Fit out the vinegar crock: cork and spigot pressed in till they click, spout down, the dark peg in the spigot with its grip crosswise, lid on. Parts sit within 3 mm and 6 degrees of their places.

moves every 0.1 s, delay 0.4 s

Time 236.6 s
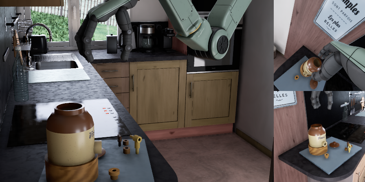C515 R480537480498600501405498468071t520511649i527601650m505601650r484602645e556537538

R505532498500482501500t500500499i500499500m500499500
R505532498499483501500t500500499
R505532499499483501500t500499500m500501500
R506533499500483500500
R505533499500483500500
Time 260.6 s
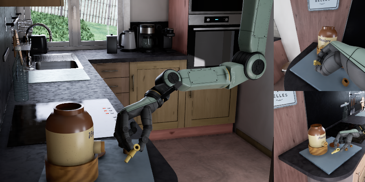C515 R498606497501578438405481474012t519539648i531571649m508569649r487551567e601563582

R503501494487511503500
R502500495487511503500
R502499496486512503500
R502498496487512503500
R502498496487512502500
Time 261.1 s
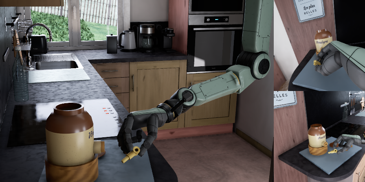C515 R498607491481558421404472503012t519539648i531571649m508569649r487551567e606563585

R502498496487512502500
R502498497487512502500
R501498497487513501500
R501498497488513501500
R501500497488513501500
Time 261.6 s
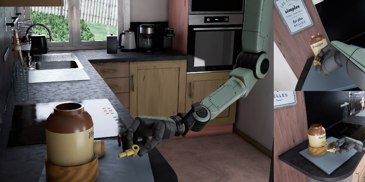C515 R499605489460535415409472531012t519539648i531571649m508569649r487551567e605563584

R500500497488513500500
R500500498488513499500t504531488m499487494
R499501500489513499500
R498502502489514499500
R496502502490513499500
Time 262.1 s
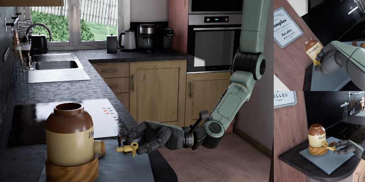C515 R499604488441516421420480556012t519539648i531571649m508569649r487551567e600562577

R494502502493510499500
R492502502495508499500
R493501501497505500500
R495500500
R497500500
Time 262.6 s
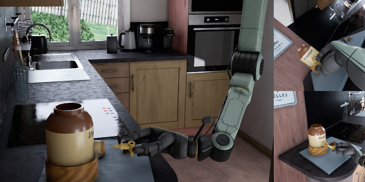C515 R497604489422501438438497578012t519539648i531571649m507570649r487551567e594560564

R499499500500500499500
hold
R500500500
hold
hold
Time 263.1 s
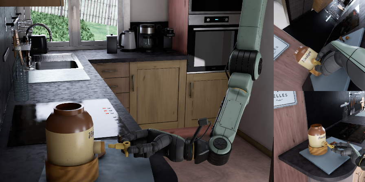C515 R494605490418499443443500582012t519539648i531571649m507570649r487551567e591558557

hold
R499500501498499500500
R498500501497498500500
R497501501496497499500
R496501501495496499500
R495501502495496499500
R494501501496497500500
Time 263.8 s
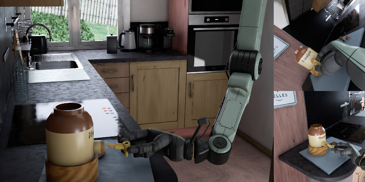C515 R494605490418499443443501582012t519539648i531571649m507570649r487551567e591558558

R495501501498498500500
R496500500
R498500500
hold
hold
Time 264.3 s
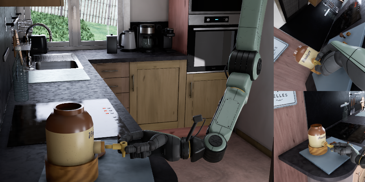C515 R492605490422495438438509578012t519539648i531571649m507570649r487551567e591559560

R498499500
R495499500
R491499500500500499500
R489500500
R488500499
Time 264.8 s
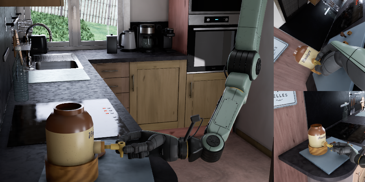C515 R490605490422495437437509577012t519539648i531571649m507570649r487551567e590559560

R489500499
R491499499500500500500
R491499499
R493499499t505532487i498487495m500489495
R496499499m500487493
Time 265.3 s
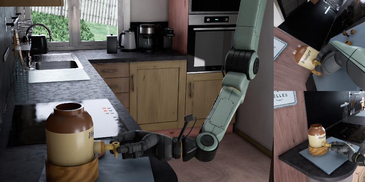C515 R486605490423496437437510577012t518538648i530570649m507569649r487551567e588558559

R497499499
R498499499
R498499499
hold
hold
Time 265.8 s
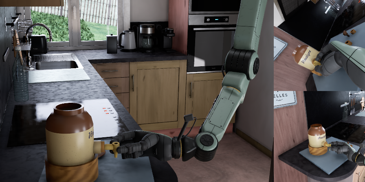C515 R486605490423496436436509577012t518537648i531569649m508568649r487551567e588558559

R496499500499499500500
R495499500498499500500
R492499500498499499500
R488499499
R485499498
R484499497
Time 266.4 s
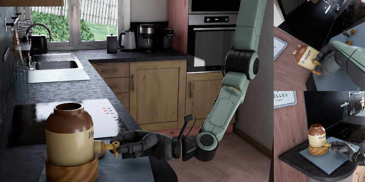C515 R486605490423495436436510576012t518538648i531569649m508568649r487551567e588558559

R485499497
R487499496499501500500m499491496
R491499496
R494499497
R496499497
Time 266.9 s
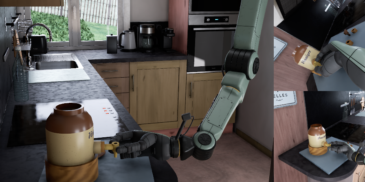C515 R485605490424495435435511575013t518534648i530566648m508565647r487551567e587558559

R498499498
hold
Rt505534488m499489494
hold
hold
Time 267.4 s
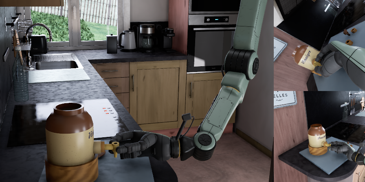C515 R485605490424494435435512575013t518534648i530566648m508565647r487551567e588558560

R498499499t503517495i499494498m500494497
R499499499t500499500i500499500m501500500
R499500499i500500499
Rt500499500i500501500m500501500
hold
Rt500500499i500501500m500501500
Rt501496500i500506500m500505500r500500501
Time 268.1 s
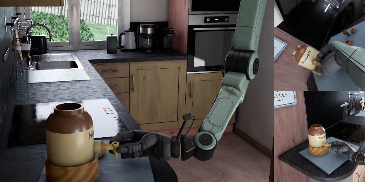C515 R485605490424494435435512575014t517535648i531568649m507567648r487551567e588558560

Rt501493500i500513501m500514501r500498506
Rt502492500i500515501m500517501r500497508
Rt501497500i500510501m501511501r500497508
Rr500499506
R501500501t500502500r500500504
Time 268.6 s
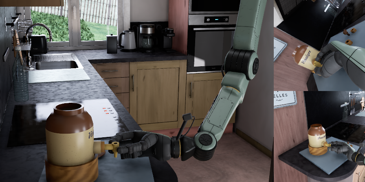C515 R485605490424494436435512575022t518531648i531572648m507571648r487551567e588558560

R502500502r500500503
R505500504r500500502
R509500508
R514500513502498500500
R517499516505496501500
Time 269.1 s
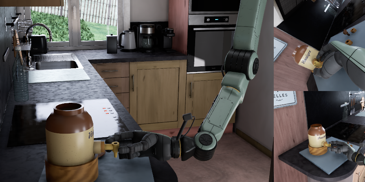C515 R486605490424494436435512575039t519527648i531585650m508585649r487548578e588558560

R516499517508494502500
R513498517510492503500
R510498517512491503500
R508498516514491502500
R505498514515490502500
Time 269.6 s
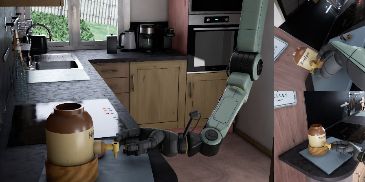C515 R492605496427498432432507573038t519528648i531585650m508585649r487548580e595561569

R502499513515490501500
R500501512515491501500
R498501510515492501500
R496501509515492500500
R495501509515491499500
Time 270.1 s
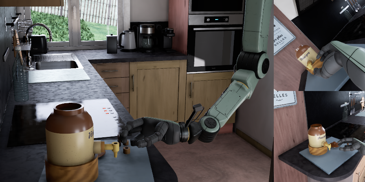C515 R497605504440514421420487559038t519528648i531585650m508585649r487548580e606563585

R494501508515492499500
R494502508515492499500
R493501509516492498500
R492501510516493498500
R492500510516493498500
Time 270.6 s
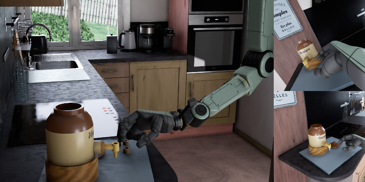C515 R496606509454537420412473538038t519528648i531585650m508585649r487548580e613562590

R491499512516493498500
R491498513516493497500
R492498514517494497500
R493497515517495497500
R493496515517495497500
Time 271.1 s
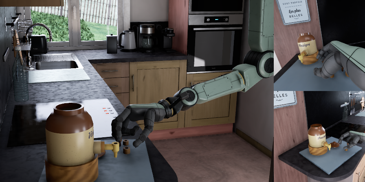C515 R492608514466562429407467515038t519528648i531585650m508585649r487548580e614562588

R493495515517495497500
R494495516517495497500
R495494516517495497500
R495494516517496496500
R496495515517496496500
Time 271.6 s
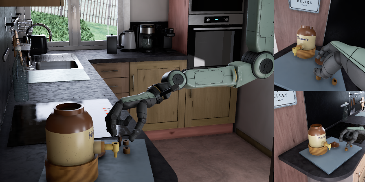C515 R488607523477583449405470494038t519528648i531585650m508585649r487548580e611562586

R496495513517496496500
R497496511516497496500
R497496509514497497500
R498498506511497498500
R498499503507498498500
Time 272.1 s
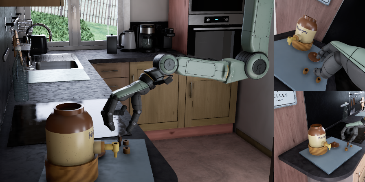C515 R486605533486596477404481478038t519528648i531585650m508585649r487548580e604563584

hold
R500500500501500500500
hold
hold
hold
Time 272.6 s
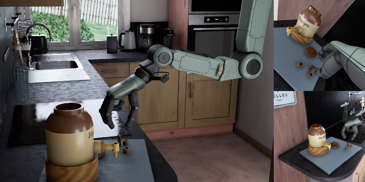C515 R485604538491600497405490471038t519528648i531585650m508585649r487548580e598562582

R500504500t500501500i500498500m500498500
R500509500500499499500t500503500i500496500m500496500
R500514500i500496500m500496500
R500517500500499500500t500503500i500496500m500496500
R501519500t500503500i500496500m500496500
R500516500m500496500
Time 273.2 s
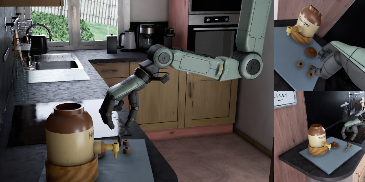C515 R485605538491600497405490471038t519528648i531585650m508585649r487548580e598562582

R500511500t500503500i500498500
R500506500
Rt500501500i500499500
Rt501507499i499496499m500496499r500501498
Rt500501500i500500501m500500501r500501500
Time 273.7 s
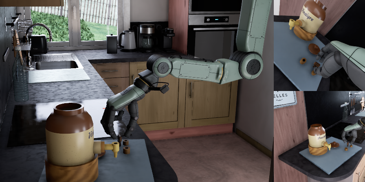C515 R485614538492600497405491469027t519532648i531578650m508578650r487548580e598562582

Rt500503500i500499500m500499500
Rt499498501r500499501
Rt500502501i500496500m500495500
Rt500503500i500496500
Rt500505500i500495500m500496500
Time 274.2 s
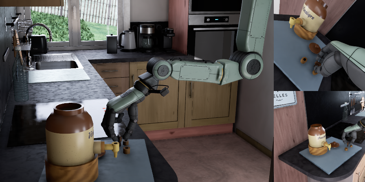C515 R485615538492600497405491469019t520537648i530575650m508575649r487549579e598562582

Rt500505500i500495500m500495500
Ri500495500m500495500
Rt500504500i500495500m500495500
Rt499500500i500494500m500499500
Rt501512496i499495498m499495497r500501499
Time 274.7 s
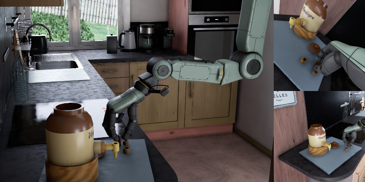C515 R485615538492600497405491469012t520540648i531571650m508571650r487548580e598562582

Rt502524491i498491495m499490494r500500497
Rt505534485i497487493m499485492r500500496
R500498500t504531487
R500494500r500500497
R500488499r500500497
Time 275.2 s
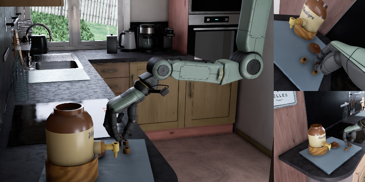C515 R485615538492600497405491469005t519542649i531566650m508567650r487549579e598562582

R500484497i496486494r500500497
R501481491500501499500r500501497
R501478483500502499500r500501497
R501478474500503500500
R501479468500503500500i498485494r500501497
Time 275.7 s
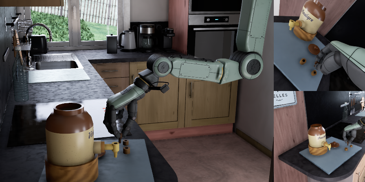C515 R485612537492600497405491469003t520544648i531566649m510566649r487548574e598562582

R502479464500504500500
R502480461500505500500
R502480461500505500500r500502499
R502480461500505500500
R500481460501506500500
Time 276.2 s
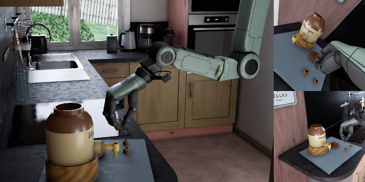C515 R486600525492600498404491474003t520544648i531566649m510566649r487550569e594562579

R498483459501506500500
R496488461501505500500
R495494465501505499500
R495499474500504499500
R496502482500503500500
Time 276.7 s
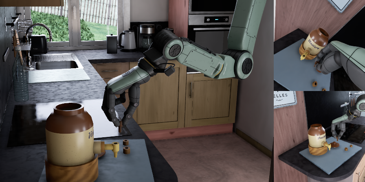C515 R487589503491600500402491485003t520544648i531566649m510566649r487552568e585559568

R498504491
R499504497
hold
hold
hold
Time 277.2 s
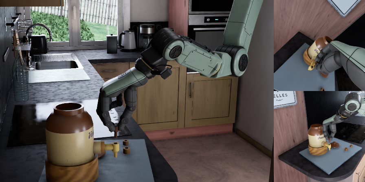C515 R485588488492600502401492492003t520544648i531566649m510566649r487552568e577554555

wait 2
R500502501500500499500
R499505501500501498500
R499507501500501498500t505530487i497486494m497485492
R499508500
R500507500500500499500
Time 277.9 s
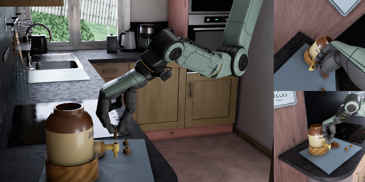C515 R485589487492600502401492492003t520544648i531566649m510566649r487552568e577554554

R500504500
R500502500
hold
hold
R500503500
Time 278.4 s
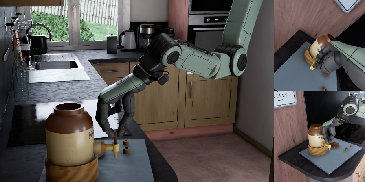C515 R484592488495600502400495493003t520544648i532566649m508566649r487552568e576554554

R501505500
R501506500
R500507500
R500506500
hold
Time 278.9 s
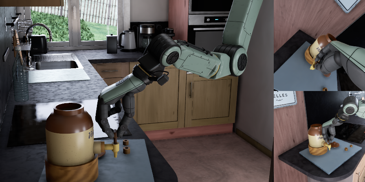C515 R484592488495600502400495493003t520544648i532566649m508566649r487552568e576554554

hold
R500506501
hold
R501507501
R501508500
hold
R500508501
hold
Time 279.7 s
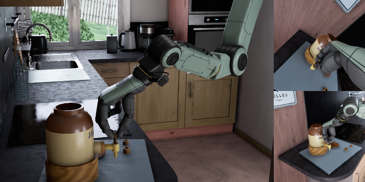C515 R484593488495600502400495493003t520544648i532566649m508566649r487552568e576554554

hold
R501509501
hold
R501510501
R500511500
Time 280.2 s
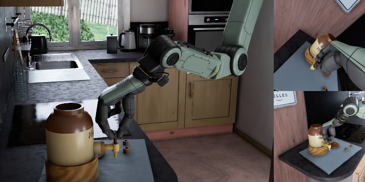C515 R484593488494600501400495493003t520544648i532566649m508566649r487552568e576554554

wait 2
R500508501
hold
R500508501500501500500
R500508501500504500500
R500508501501508499500
